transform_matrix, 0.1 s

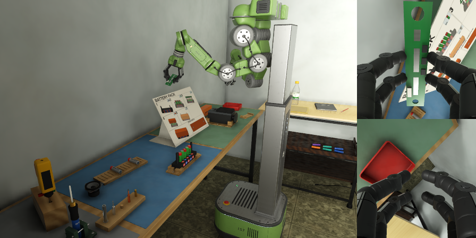R 358 -433 216, 26 -22 -94, 72 -61 34, 14, tips 18 -15 147, 18 15 146, -18 15 147, -18 -15 146. L 450 325 355, 37 -11 -92, -89 -31 -32, 26, tips 18 21 146, 18 -21 146, -18 -21 146, -18 21 146. Base. Camera -357 1649 599, 48 -82 -30, -87 -50 -2
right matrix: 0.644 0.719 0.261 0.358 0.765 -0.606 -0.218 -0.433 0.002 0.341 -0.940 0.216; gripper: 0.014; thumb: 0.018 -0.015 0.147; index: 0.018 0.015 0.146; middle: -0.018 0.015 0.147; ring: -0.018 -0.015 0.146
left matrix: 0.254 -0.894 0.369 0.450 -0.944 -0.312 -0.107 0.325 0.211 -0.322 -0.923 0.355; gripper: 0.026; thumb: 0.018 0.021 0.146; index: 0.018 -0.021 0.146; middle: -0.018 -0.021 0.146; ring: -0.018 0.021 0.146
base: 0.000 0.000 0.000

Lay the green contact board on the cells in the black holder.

right matrix: 0.645 0.719 0.260 0.358 0.765 -0.607 -0.218 -0.433 0.001 0.339 -0.941 0.216; gripper: 0.015; thumb: 0.018 -0.015 0.146; index: 0.018 0.016 0.147; middle: -0.018 0.015 0.146
left matrix: 0.512 -0.782 0.357 0.439 -0.812 -0.575 -0.095 0.370 0.279 -0.241 -0.929 0.348; gripper: 0.012; thumb: 0.018 0.007 0.141; index: 0.018 -0.002 0.138; middle: -0.018 -0.002 0.138; ring: -0.018 0.002 0.138
